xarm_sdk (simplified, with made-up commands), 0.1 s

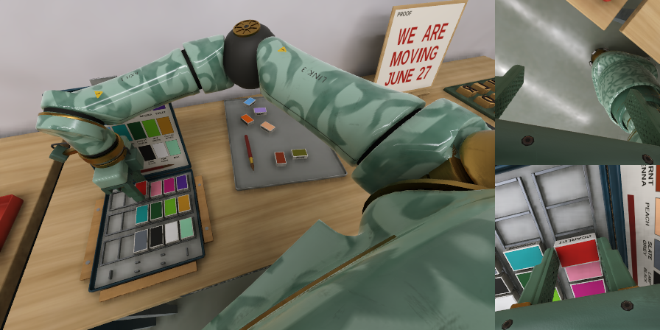R 510 12 37, -1 -1 -100, 92 -38 -1, 43. L 324 404 193, 0 0 -100, 0 -100 0, 110. Base. Head -39 53. Camera 162 -47 435, 47 -38 -80, -63 -78 0
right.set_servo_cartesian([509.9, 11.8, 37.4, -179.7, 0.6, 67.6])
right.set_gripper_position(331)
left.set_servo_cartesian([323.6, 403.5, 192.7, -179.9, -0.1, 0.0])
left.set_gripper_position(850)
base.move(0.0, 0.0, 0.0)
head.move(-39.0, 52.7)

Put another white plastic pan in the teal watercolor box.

right.set_servo_cartesian([509.9, 12.1, 30.5, -179.8, 0.2, 67.2])
right.set_gripper_position(230)
left.set_servo_cartesian([323.6, 403.3, 192.8, -179.9, -0.1, 0.0])
base.move(0.0, -0.1, 0.0)
head.move(-38.9, 52.7)
